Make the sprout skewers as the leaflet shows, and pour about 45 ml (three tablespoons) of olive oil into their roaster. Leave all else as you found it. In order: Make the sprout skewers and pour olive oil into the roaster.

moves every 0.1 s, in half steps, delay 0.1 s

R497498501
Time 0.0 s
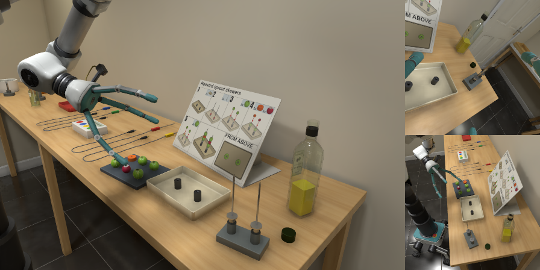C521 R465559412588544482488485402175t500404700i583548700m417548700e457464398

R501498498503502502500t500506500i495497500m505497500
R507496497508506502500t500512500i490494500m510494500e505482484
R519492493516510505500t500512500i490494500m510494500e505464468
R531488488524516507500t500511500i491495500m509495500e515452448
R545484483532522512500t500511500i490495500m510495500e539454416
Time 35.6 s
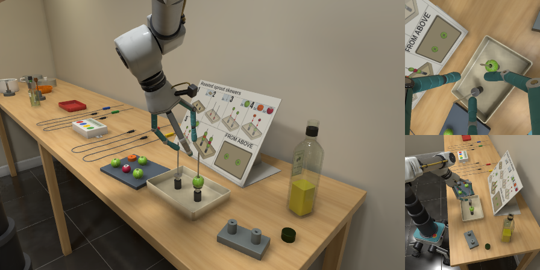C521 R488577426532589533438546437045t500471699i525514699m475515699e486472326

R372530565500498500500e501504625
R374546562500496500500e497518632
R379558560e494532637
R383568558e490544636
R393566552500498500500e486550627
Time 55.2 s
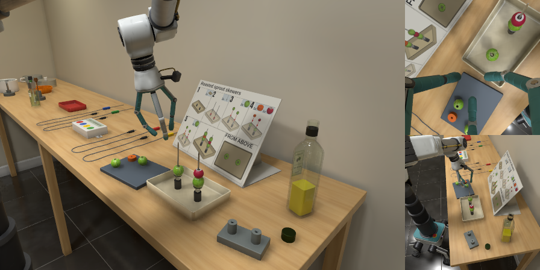C521 R470576449517597518435524428045t500471699i525515699m475514700e483470359

R406548593493496508500
R407554591493496508500
R410556591493496508500
R410558586493496508500
R416554580493496508500
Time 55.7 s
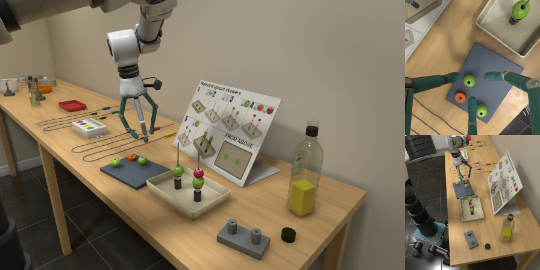C521 R452586467511599512436517425045t500471699i525515699m475514700e476479384

R426548572494496506500
R442536556495496504500
R457526540
R474514524
hold
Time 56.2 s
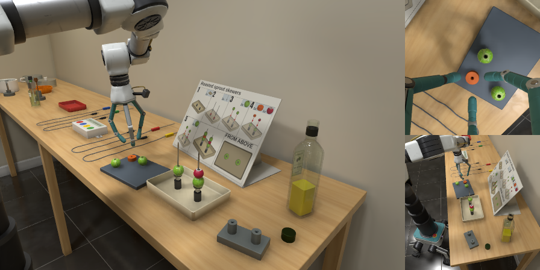C521 R438596480507599508437511423045t500471699i525515699m475514700e468489400

hold
hold
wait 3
R499498497
hold
hold
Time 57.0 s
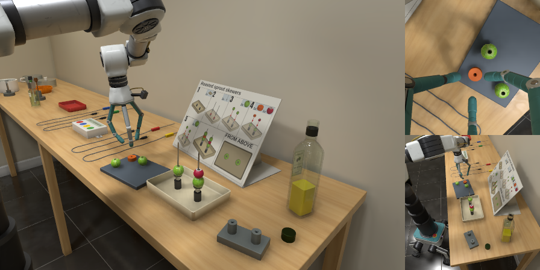C521 R437597482507599508437511423045t500471699i525515699m475514700e467490401

hold
hold
R498514499
R498530499
R497550501
R497560501
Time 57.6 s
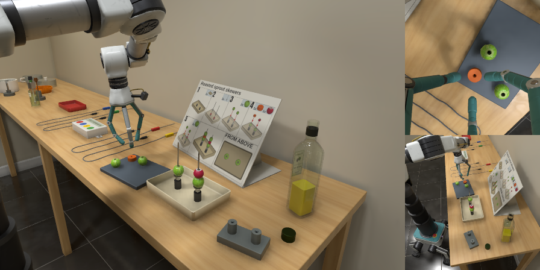C521 R437598481507599508437511423045t500471699i525515699m475514700e467491401

R497560501
R499554502
R499544502
R498536499
R498524499e507540497
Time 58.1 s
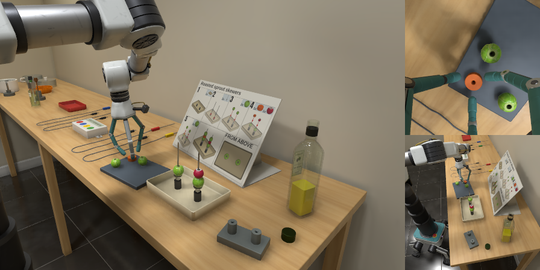C521 R437609482507599508437511423045t500471699i525515699m475514700e466498403

Re509532494
hold
Rt500502500i498498500m503499500
Rt500508500i493496500m508496500
Rt500503500i499499500m502499500
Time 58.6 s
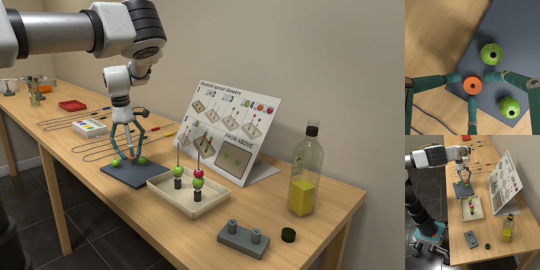C521 R437613482507599508437511423044t500472699i524514699m476514700e467503403

Rt500505499i494496498m507496498
Rt500507498i491495497m509495497
hold
hold
hold
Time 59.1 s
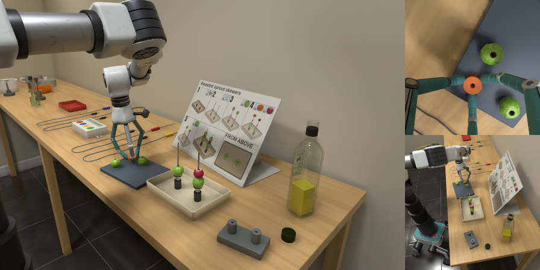C521 R437613482507599508437511423027t500480698i518510698m483510698e467503403

Ri493496498
hold
Rm506497498
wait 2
R498482499
R502462497
R517440484
R536428468
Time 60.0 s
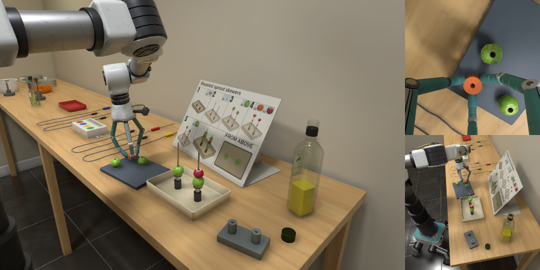C521 R437610482507599508437511423027t500480698i517510698m483509698e467502402

R557424448
R575424433
R586424424499502502500
R591424419
R592424418
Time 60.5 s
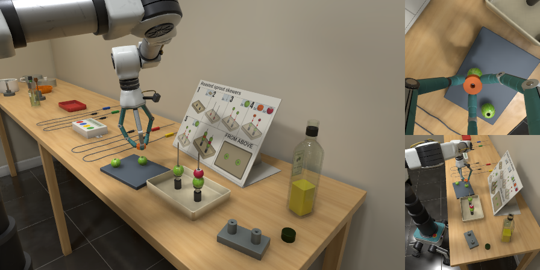C521 R450595471507599509437511423027t500480698i517510698m483509698e476492390

R592424418
R592426418e535456395
R591426419
R582432426498502499500
R574440435
